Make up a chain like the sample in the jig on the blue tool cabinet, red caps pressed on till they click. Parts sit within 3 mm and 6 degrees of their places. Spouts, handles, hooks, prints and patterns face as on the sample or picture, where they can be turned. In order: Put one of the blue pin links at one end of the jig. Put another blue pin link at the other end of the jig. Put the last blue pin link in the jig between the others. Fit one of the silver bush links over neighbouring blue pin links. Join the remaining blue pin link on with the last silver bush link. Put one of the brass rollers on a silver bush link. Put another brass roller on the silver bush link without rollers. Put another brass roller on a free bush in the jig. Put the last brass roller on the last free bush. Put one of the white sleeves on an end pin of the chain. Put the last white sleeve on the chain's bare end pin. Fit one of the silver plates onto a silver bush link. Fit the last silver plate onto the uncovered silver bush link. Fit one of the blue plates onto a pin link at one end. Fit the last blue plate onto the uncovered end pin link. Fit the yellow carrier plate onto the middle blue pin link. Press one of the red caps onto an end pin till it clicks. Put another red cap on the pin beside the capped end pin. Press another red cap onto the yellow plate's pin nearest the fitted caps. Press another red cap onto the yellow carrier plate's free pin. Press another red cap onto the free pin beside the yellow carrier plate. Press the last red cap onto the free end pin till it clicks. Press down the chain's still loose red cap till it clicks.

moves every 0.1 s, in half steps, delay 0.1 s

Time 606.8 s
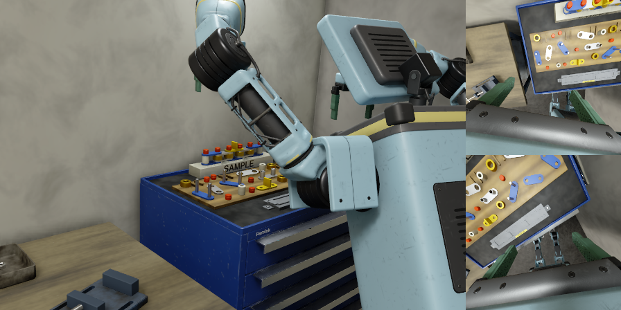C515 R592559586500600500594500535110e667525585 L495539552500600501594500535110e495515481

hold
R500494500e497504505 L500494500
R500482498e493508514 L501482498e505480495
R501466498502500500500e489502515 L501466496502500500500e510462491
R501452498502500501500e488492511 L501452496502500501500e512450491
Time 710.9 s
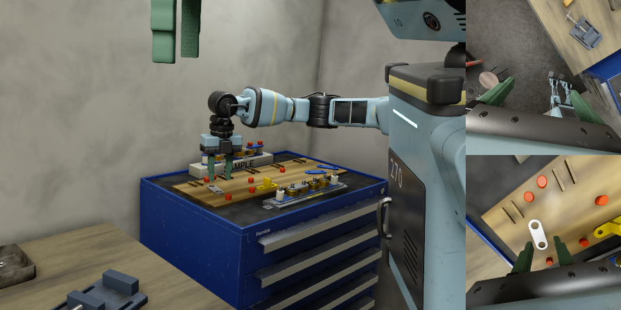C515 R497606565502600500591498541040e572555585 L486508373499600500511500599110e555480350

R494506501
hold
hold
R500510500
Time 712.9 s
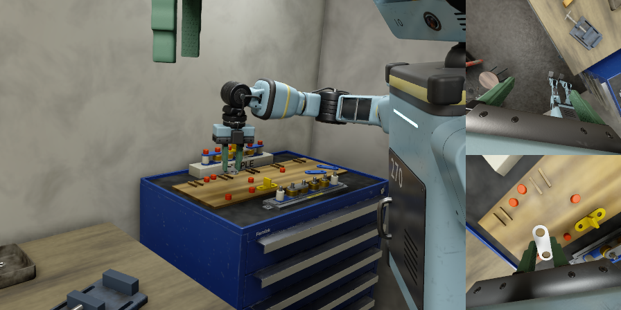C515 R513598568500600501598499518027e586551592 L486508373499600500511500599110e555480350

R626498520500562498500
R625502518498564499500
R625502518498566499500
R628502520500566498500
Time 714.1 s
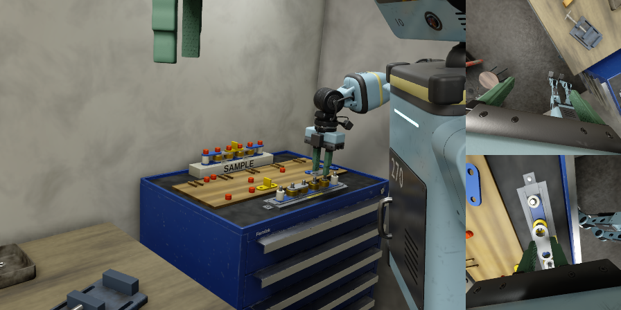C515 R574600579501600501566500425027e647525588 L486508373499600500511500599110e555480350

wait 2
R500502502
R500504502500498498500
R500508502
R500510500
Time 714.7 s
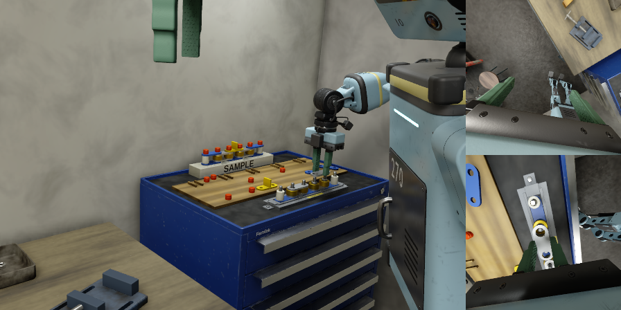C515 R574601579502600500566499425027e647525588 L486508373499600500511500599110e555479350

R500510500
R500510500
R500512500
R500512500
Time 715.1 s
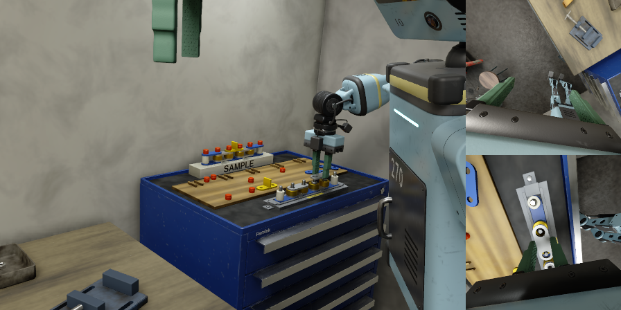C515 R574603579502600500566499425027e646525588 L486508373499600500511500599110e555479350

R500510500
R500510500
R500512500
R500510500
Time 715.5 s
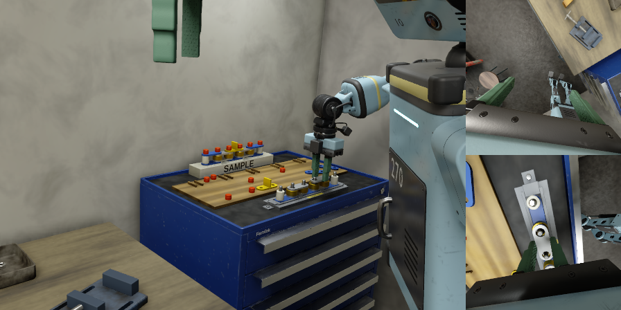C515 R574605579502600500566499425027e645525589 L486508373499600500511500599110e555479350

R500506500
hold
hold
R500500500
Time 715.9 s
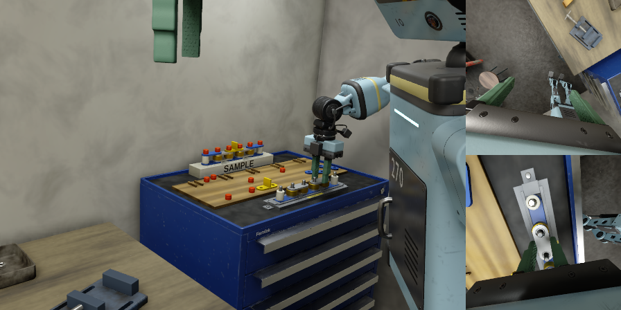C515 R574607579502600500567499425027e645526589 L486508373499600500511500599110e555479350

hold
hold
hold
R500500500500500500513
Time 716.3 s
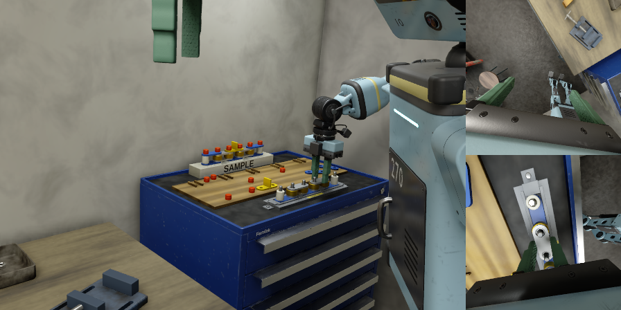C515 R574607579502600500566499425027e645526589 L486508373499600500511500599110e555480350

hold
hold
hold
R500494500
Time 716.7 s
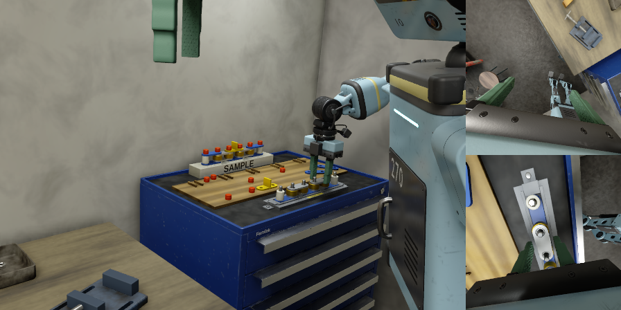C515 R574607579502600500566499425040e645526589 L486508373499600500511500599110e555480350

R500478500
R501464504500502500500
R503456514500504500500
R506462536500510500500
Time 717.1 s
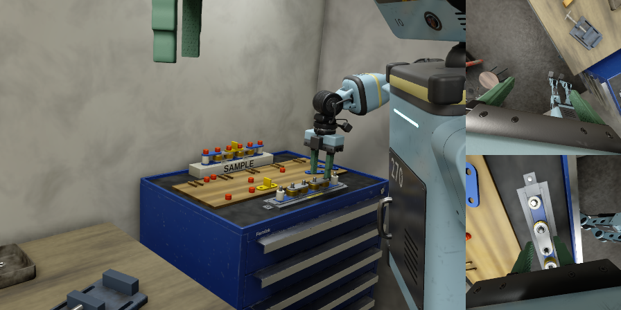C515 R574601580502600500566499425040e646525588 L486508373499600500511500599110e555479350

R510480568500518500500
R512496596500526500500e511500495
R514506614500536500500e504506499
R513516618500542502500e493508506
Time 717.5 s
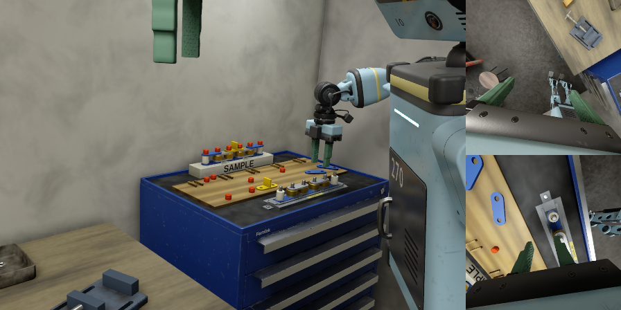C515 R576597599502600500549499413040e650524586 L486508373499600500511500599110e555479350

R515536616500538502500e482510510
R514544604502530500500e476514514
R509542574502520500500
R504526544502512500500
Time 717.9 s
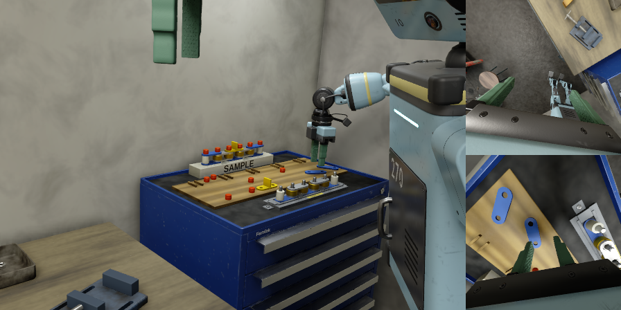C515 R579606620501600500528499404040e645527589 L486508374499600500511500599110e555480350

R502512518
hold
R500500500
hold
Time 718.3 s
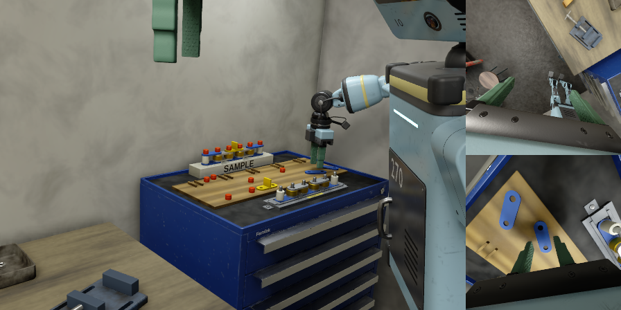C515 R579607623502600500526500403040e644527589 L486508373499600500511500599110e555480350

R500504500
R500514500
R500522500500498500500
R500524500
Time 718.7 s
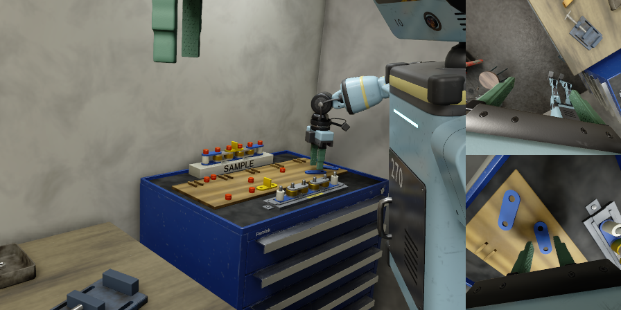C515 R580609623502600500526500404040e644527590 L486508373499600500511500599110e555480350

R500522500
R500516500
R500508500500500500460
hold
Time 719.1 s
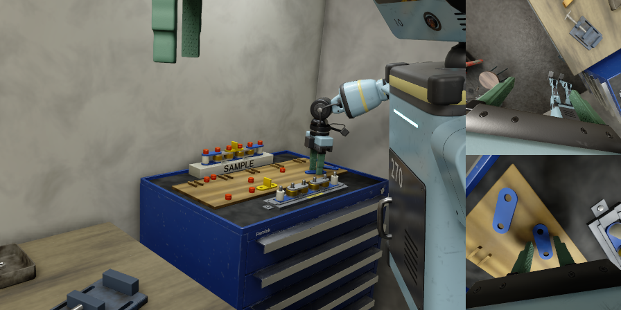C515 R580613623502600500527500404037e642528590 L486508373499600500511500599110e555480350

hold
hold
R500492500
R500476498
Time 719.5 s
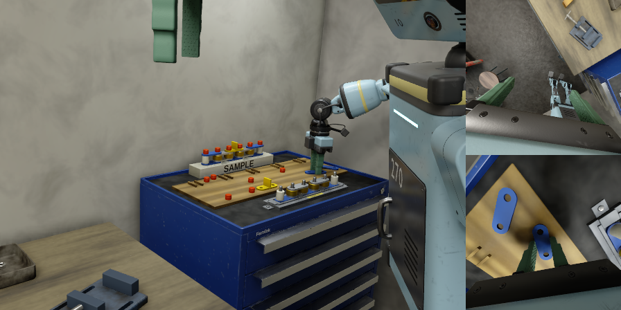C515 R580613623502600500527500404027e642528590 L486508373499600500511500599110e555480350

R500456490500496502500
R503432470500490500500e531486485
R507428443500480500500e540482478
R510450409500468500500e543480474
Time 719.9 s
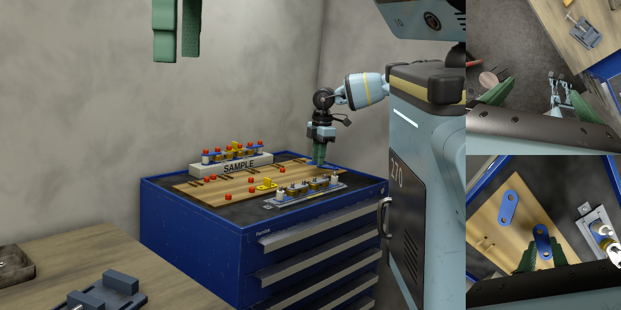C515 R580602618501600501532500405027e646526588 L486508374499600500511500599110e555480350

R511478389500460498500e539482474
R510494385498458499500e532486478
R509506397498462500500e523490484
R507516424498472500500
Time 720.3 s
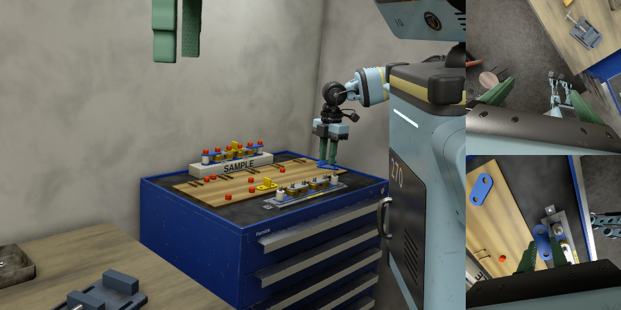C515 R582597595502600501558500418027e654522583 L486508373499600500511500599110e555480350

R506518454498484500500
R502512481
hold
hold
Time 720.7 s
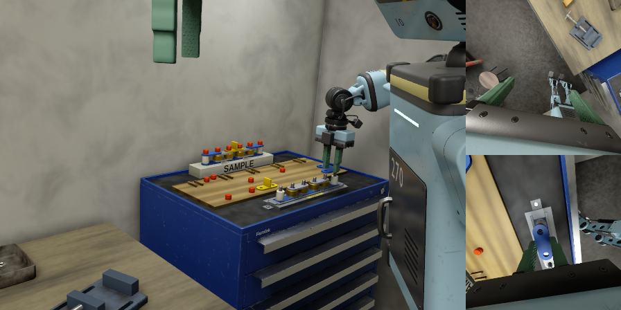C515 R583600587501600500566500425027e656521582 L486508373499600500511500599110e555479350

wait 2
R500502500
R500506500
R500510500
R500510500
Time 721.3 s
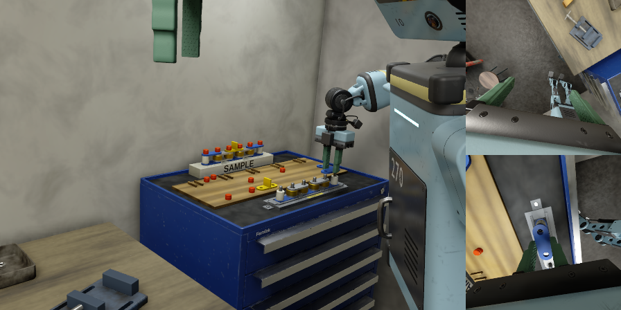C515 R583601587501600500566499425027e656521582 L486508373499600500511500599110e555479350

R500510500
R500510500
R500512500
R500512500
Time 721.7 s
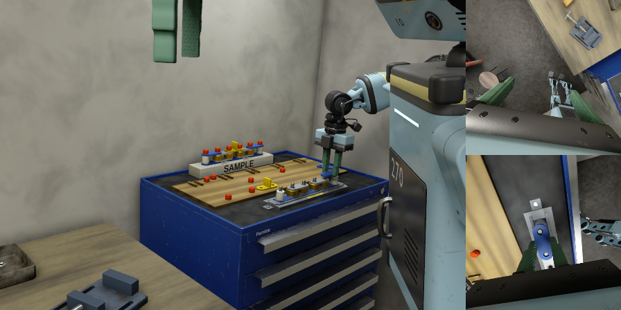C515 R583603587501600500566499425027e655521583 L486508373499600500511500599110e555479350

R500510500
R500508500
hold
hold
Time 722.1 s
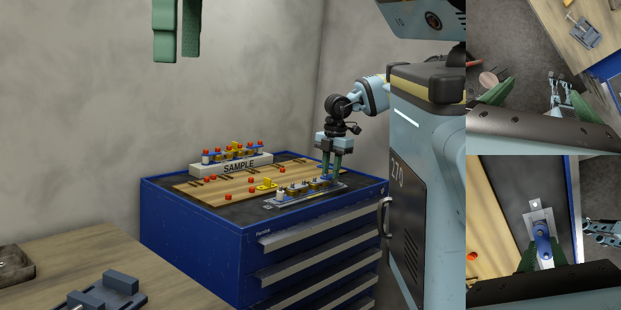C515 R583605587501600500566499425027e654522583 L486508373499600500511500599110e555479350

hold
R500502500500500500513
hold
hold
hold
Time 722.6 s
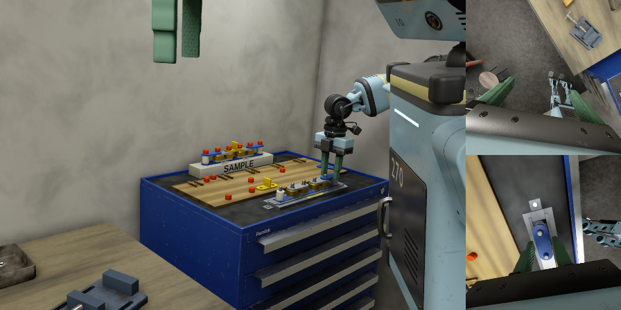C515 R583606587501600501566499425041e654522583 L486508373499600500511500599110e555479350

R500492500
R500474500
R502460508500504500500
R506460527500516500500e514500491
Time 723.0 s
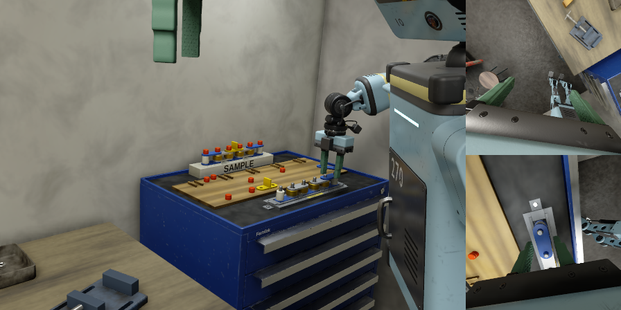C515 R583602587501600500566500425040e656521582 L486508373499600500511500599110e555479350

R511472557500534500500
R518488594500554500500
R524498620500570500500
R524504628500578500500e486510511
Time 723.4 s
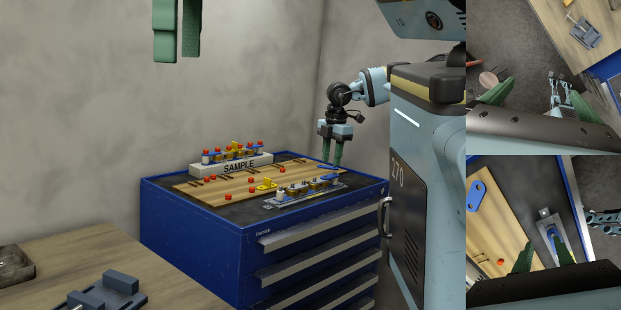C515 R585597599501600500546500411040e657520581 L486508373499600500511500599110e555479350

R524514630500578500500e476518520
R524532628500576500500e463522527
R523546616502568500500e459524528
R516544585502550500500
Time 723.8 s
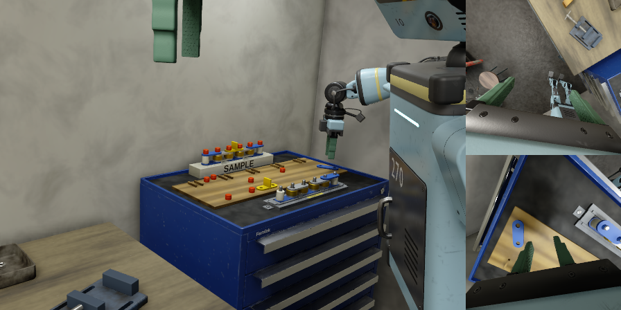C515 R591602630501600499483499402040e649525587 L486508373499600500511500599110e555479350

R510530551502530500500
R503514522502514500500
hold
hold
